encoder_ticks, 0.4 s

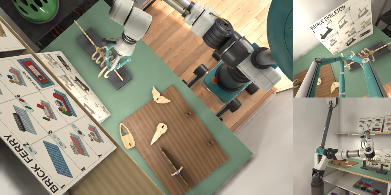R joints 142 81 -79 108 -88 103 1, 556 -400 283, 54 -4 -84, -76 -45 -47, 3, tips 0 -6 199, 10 6 200, -6 3 199. Torso joints 131. Base. Camera 624 -103 1468, -8 -9 -99, -73 68 0
3667,2964,1155,3276,1046,3216,2055,3,0,-6,199,10,6,200,-6,3,199,131,0,0,2048

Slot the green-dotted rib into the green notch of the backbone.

3635,3087,1190,3164,1014,3217,1813,0,1,-2,198,-1,-3,195,-2,5,198,131,0,0,2048
